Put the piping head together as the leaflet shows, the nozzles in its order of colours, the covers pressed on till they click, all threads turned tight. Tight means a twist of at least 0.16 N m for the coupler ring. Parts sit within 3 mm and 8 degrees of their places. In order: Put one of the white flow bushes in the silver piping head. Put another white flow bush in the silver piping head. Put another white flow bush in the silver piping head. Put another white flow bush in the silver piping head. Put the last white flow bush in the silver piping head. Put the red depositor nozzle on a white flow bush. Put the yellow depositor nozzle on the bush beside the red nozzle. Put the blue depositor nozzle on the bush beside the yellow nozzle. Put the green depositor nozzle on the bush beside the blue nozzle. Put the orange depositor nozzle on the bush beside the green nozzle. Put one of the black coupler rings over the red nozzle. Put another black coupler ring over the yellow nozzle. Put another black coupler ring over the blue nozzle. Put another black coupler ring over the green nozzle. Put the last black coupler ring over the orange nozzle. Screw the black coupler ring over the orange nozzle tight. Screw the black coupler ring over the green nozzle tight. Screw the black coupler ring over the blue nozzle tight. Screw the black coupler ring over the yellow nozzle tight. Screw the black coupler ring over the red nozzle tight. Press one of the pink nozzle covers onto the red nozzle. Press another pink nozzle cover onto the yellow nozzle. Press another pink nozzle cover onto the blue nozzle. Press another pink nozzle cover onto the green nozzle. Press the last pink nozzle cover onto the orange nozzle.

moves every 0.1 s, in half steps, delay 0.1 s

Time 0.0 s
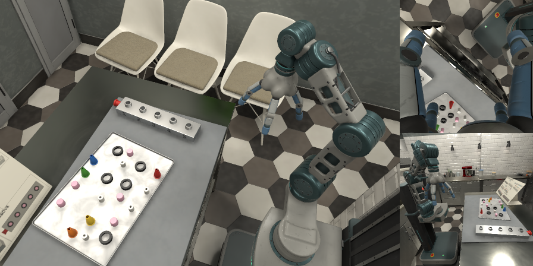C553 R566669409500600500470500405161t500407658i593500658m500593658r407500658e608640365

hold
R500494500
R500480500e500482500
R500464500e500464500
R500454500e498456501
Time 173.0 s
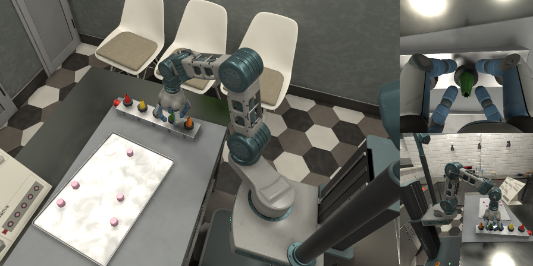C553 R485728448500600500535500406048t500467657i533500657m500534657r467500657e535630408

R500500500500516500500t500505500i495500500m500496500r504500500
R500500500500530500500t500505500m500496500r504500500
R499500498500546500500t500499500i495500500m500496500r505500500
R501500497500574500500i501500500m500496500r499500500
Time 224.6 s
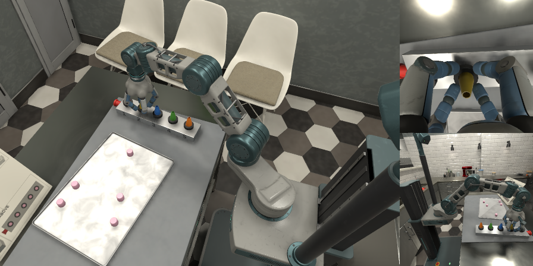C553 R452729462500600500528500404037t500472658i528500658m500528659r471500659e510648422

R500500500500598500500t500504499i497500499m500493498r507500498
R500500500500610500500t500507499i493500497m500489497r511500497
R500500500500612500500
R500502500500612500500t500505498
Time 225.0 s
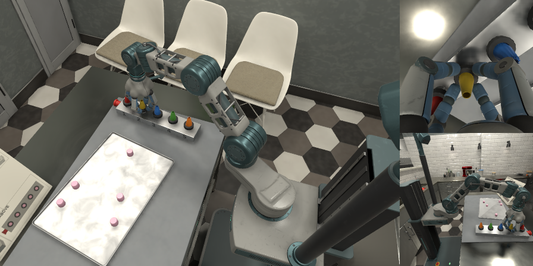C553 R452728462500600500456500410034t500473658i526500658m500527658r472500658e509647421

R500502500500612500500
R500502500500612500500
R501502502500612500500
R501502502499612498500
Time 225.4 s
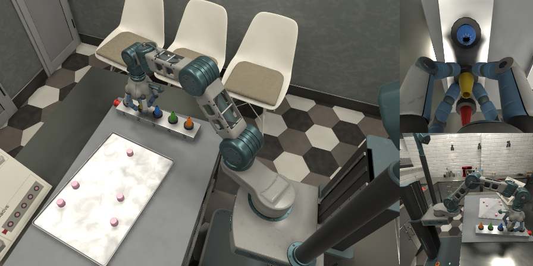C553 R452728462500600500404500473034t500474657i526500657m500527658r473500658e507646419

R501502502499612498500
R501502502500612500500
R501502502500612500500
R501502502500612500500
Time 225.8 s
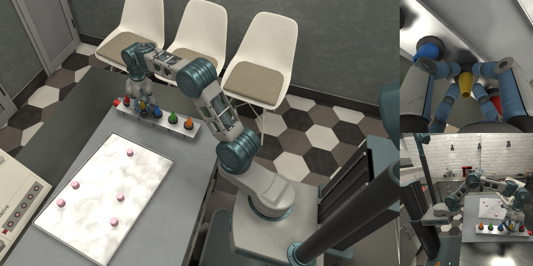C553 R452729462500600500411500545034t500474657i526500657m500527658r473500658e506646417

R500502500500612500500
R502502499500612500500
R502502499500610500500
R502502499500610500500
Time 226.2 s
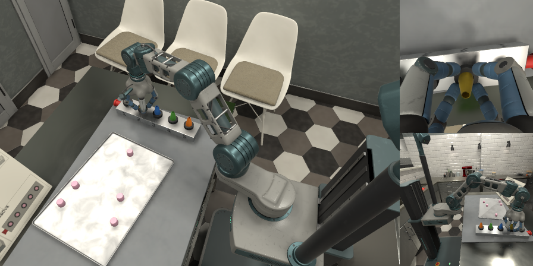C553 R452729462500600500485500599034t500474657i526500657m500526658r473500658e504647415

R502502499500612500500
R500502500500612500500m501491497
R500502500500612500500m501491497r508500497
R502502499500612500500m501491497
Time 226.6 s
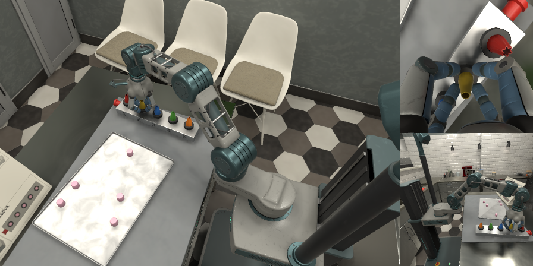C553 R452729462500600500563500577034t500474657i526500657m500526658r473500658e502648413

R502502499500610500500i494500498m501491497
R500502500500604500500m502491497
R500502500500592500500m502491497
R500502500500556500500m502491497
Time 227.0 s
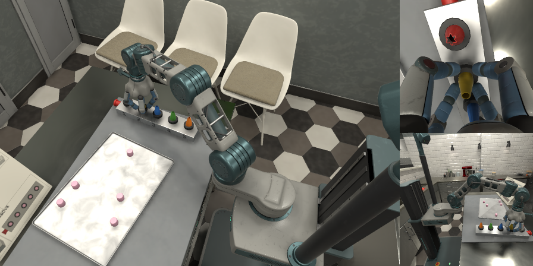C553 R452729462500600500600500508034t500473657i526500657m500526658r473500658e501649412

Rm502491496
R500502500500502500500m502491496
Rm502491496
Rm502492497
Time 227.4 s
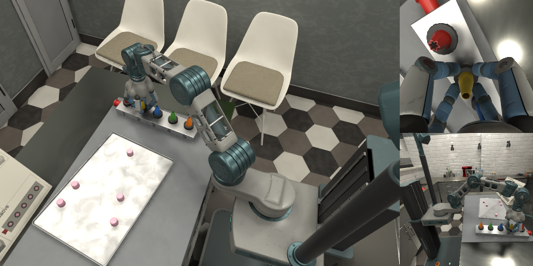C553 R452729462500600500600500491033t500473657i526500657m500526658r473500658e501649411

R500500500500494500500t500504499i496500499m501494498r506500498
R500490500500478500500t500501499i499500499m500498499r502500499
R500480500500458500500t500499500i501500500m500501500r499500500
R500482500500428500500t500496500i503500500m500503500r496500500
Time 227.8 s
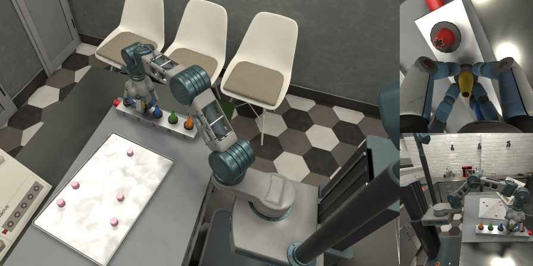C553 R452727462500600500600500502032t500474657i526500657m500525657r474500658e501649411

R500492500500406500500t500490500i511500500m500512500r489500500
R500500500500396500500t500491500
R500500500500394500500i507500500
R500500500500394500500m500503500r498500500
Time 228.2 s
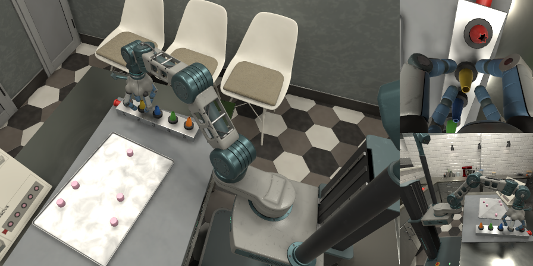C553 R452726462500600500575500566052t500465657i535500657m500535657r465500658e502647412

R500500500500394500500
R500500500500394500500
R500500500499394498500
R500500500499394498500
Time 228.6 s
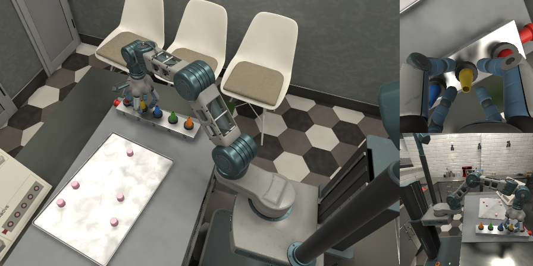C553 R452726462500600500504500600054t500463657i536500657m500536657r464500658e504646414

R500500500500396500500
R500500500498396501500
R500500500500394500500
R500502500500394500500
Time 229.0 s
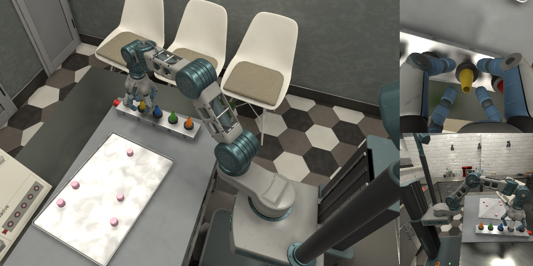C553 R452726462500600500432500573054t500463657i536500657m500537657r464500658e505646416

R500504500500396500500
R500510500500402500500
R500514500500414500500t500504500i495500500m500495500r505500500
R500512500500448500500
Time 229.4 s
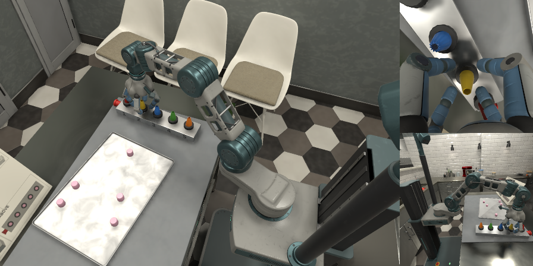C553 R452728462500600500400500506054t500464657i536500657m500536657r464500658e506646418

R500506500m500495500r506500500
R499502498500504500500t500504501i495500500m500495500r506500500
R499500498500514500500i496500500m500495500r505500500
R500500500500530500500t500504500i495500500m500495500r506500500
